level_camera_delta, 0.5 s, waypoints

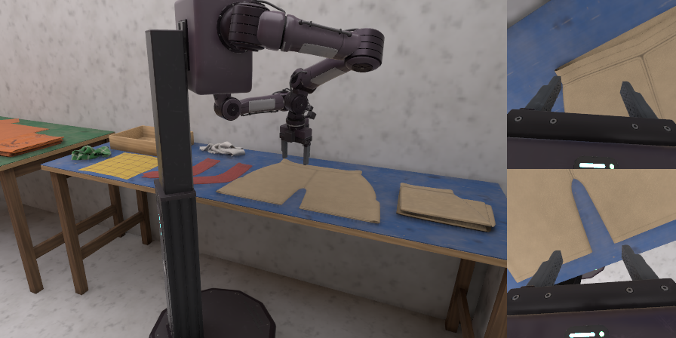R 155 400 1203, 4 99 10, 73 4 -68, 85. L 215 447 1606, 6 100 7, 56 2 -82, 85. Base. Camera 576, 0 35 94, 100 0 0

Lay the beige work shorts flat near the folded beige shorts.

R383549544507468495487 L475527502504485494487 B500500500
